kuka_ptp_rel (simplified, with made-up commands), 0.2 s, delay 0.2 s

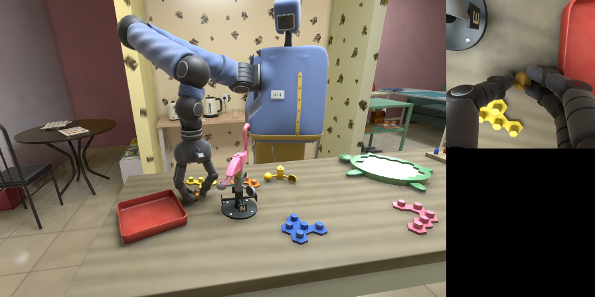R joints 122 45 -130 108 -68 15 -149, 740 -339 30, 0 0 -100, 46 -89 0, 16, tips 0 -20 176, 15 18 178, -15 18 178. Torso joints 786. Camera 1355 -154 403, -93 -14 -34, -14 99 -4

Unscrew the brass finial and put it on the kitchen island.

PTP_REL {A1 -0.05, A2 0.13, A3 0.03, A4 0.09, A5 -0.01, A6 -0.09, A7 0.51}
SET_thumb({thumb_x 0.0, thumb_y -6.1, thumb_z 1.8})
SET_index({index_x 0.0, index_y 7.7, index_z 1.7})
SET_middle({middle_x 0.0, middle_y 5.0, middle_z 0.9})
